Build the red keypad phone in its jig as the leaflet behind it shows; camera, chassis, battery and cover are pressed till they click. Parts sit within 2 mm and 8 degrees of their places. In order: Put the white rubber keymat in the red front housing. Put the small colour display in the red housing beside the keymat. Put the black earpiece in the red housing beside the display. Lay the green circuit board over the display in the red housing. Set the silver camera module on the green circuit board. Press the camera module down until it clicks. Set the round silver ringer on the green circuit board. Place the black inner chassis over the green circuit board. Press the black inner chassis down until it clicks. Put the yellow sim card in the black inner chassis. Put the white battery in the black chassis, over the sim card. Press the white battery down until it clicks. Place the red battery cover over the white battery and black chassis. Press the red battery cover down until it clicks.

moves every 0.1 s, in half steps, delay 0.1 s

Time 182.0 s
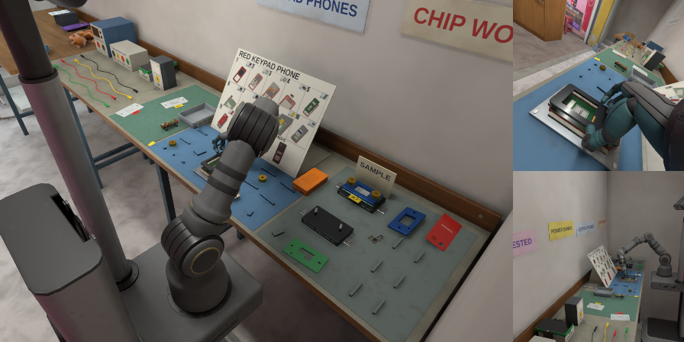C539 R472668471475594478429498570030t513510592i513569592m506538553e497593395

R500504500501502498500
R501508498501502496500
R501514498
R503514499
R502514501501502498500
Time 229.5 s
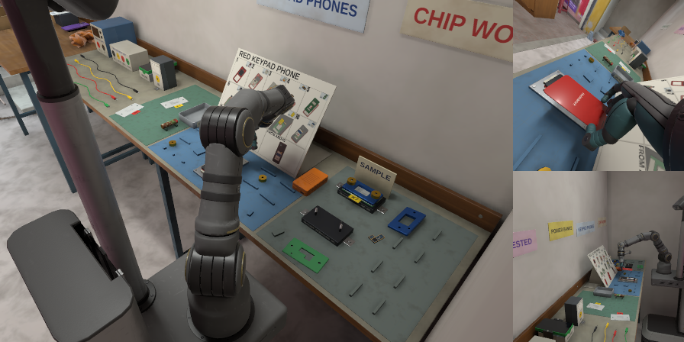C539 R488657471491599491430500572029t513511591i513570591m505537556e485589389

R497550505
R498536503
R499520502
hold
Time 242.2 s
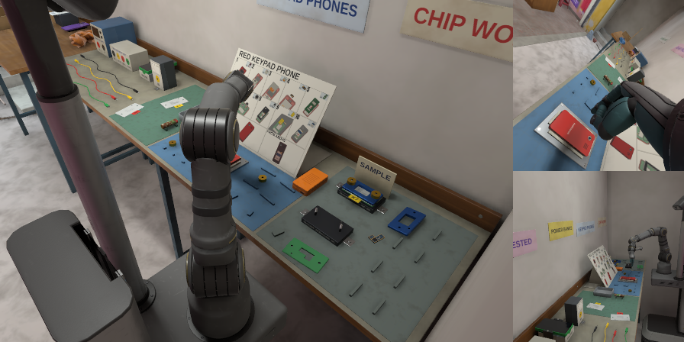C539 R466641464499600500431499572000t517537576i514548607m505536568e479580370

Rt498467506m500541514
Rt499482498i502510497m500523501
Rm500509499
hold
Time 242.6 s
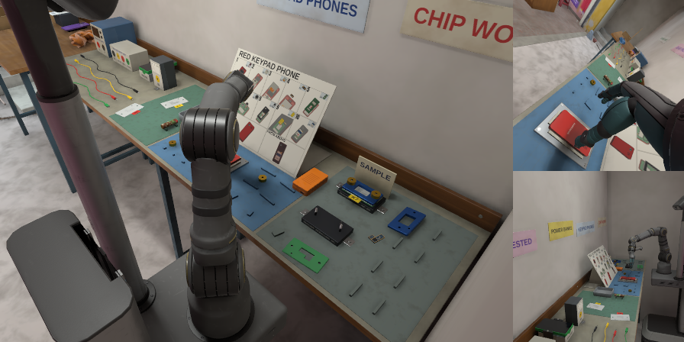C539 R466641464499600500431499572081t513493604i517587605m504586606e479580370

hold
Rt500499500
hold
hold
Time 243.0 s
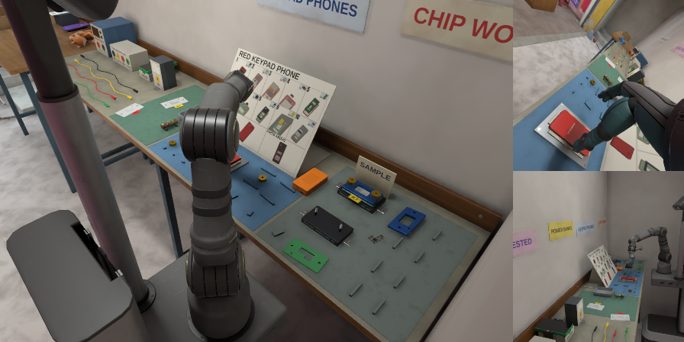C539 R466641464499600500431499572081t513490603i517587605m503589605e479580370

hold
hold
hold
hold
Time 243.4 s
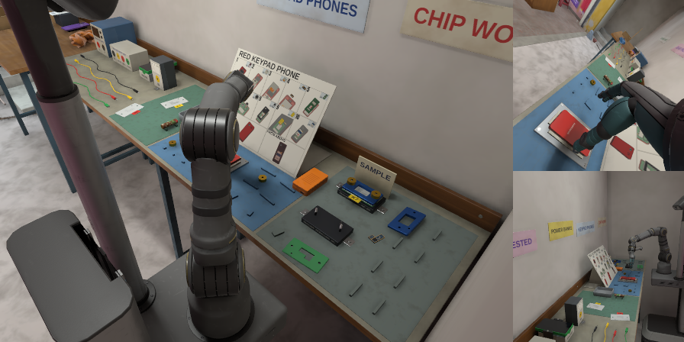C539 R466641464499600500431499572081t513489603i517587605m503589605e479580370

done
